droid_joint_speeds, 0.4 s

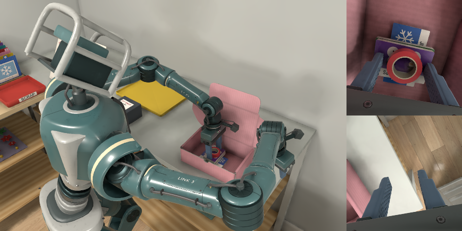R joints 120 65 -122 101 -90 67 35, 514 -362 141, 33 -1 -94, 1 -100 1, 40. L joints 96 -4 -107 71 -79 69 2, 469 -105 50, 3 -10 -99, -95 -33 1, 61. Torso joints 328. Base. Camera -138 -747 882, 44 67 -60, 83 -56 -2

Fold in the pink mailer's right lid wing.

[0.00, 0.00, 0.00, 0.00, 0.00, 0.00, 0.00, 0.63, 0.02, 0.01, 0.01, 0.01, 0.01, 0.02, 0.00, 0.43, 0.000, 0.000, 0.000, 0.000]
